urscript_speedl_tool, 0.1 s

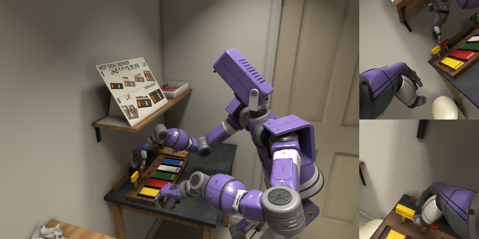R -233 645 1056, -12 94 -31, -95 -3 30, 23, tips 15 28 125, 22 66 125, 4 66 126, -12 66 121. L -63 650 758, -23 97 11, 88 26 -39, 25, tips 15 -27 124, 21 -67 125, 4 -67 126, -13 -67 122. Base. Camera 792, -1 34 94, 100 2 0

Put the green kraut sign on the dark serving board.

speedl(in_tool([-0.167, -0.008, -0.063, 0.00, 0.06, 0.06]), a=5) # right
rq_move(193) # right
set_thumb([0.000, 0.000, 0.000]) # right
set_index([0.000, 0.000, 0.000]) # right
set_middle([0.000, 0.000, 0.000]) # right
set_ring([0.000, 0.000, 0.000]) # right
speedl(in_tool([0.000, 0.000, 0.000, 0.00, 0.00, 0.00]), a=5) # left
rq_move(188) # left
set_thumb([0.000, 0.000, 0.000]) # left
set_index([0.000, 0.000, 0.000]) # left
set_middle([0.000, 0.000, 0.000]) # left
set_ring([0.000, 0.000, 0.000]) # left
set_base([0.000, 0.000, 0.00])
